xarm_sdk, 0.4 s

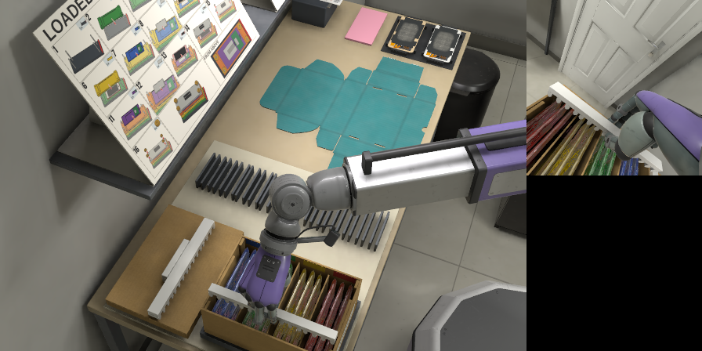R 432 604 159, 0 0 -100, -30 96 0, 12, tips 15 35 121, 24 61 122, 6 62 122, -8 28 65, -17 31 57. Base. Camera 90 1018 1205, 42 -48 -77, -76 -65 0
arm.set_servo_cartesian([432.4, 603.7, 159.2, 179.9, 0.0, -162.8])
arm.set_gripper_position(106)
arm.move_thumb(14.5, 35.0, 120.9)
arm.move_index(23.7, 61.5, 122.5)
arm.move_middle(6.3, 61.7, 121.7)
arm.move_ring(-7.8, 27.9, 64.9)
arm.move_little(-16.5, 31.2, 56.5)
base.move(0.0, 0.0, 0.0)

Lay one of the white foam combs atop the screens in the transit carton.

arm.set_servo_cartesian([432.4, 602.2, 152.4, 177.7, -0.3, -163.3])
arm.set_gripper_position(0)
arm.move_thumb(16.9, 53.9, 112.9)
arm.move_index(22.1, 50.6, 119.1)
arm.move_middle(5.4, 52.7, 117.6)
arm.move_ring(-7.9, 27.9, 63.3)
arm.move_little(-16.0, 31.2, 57.2)
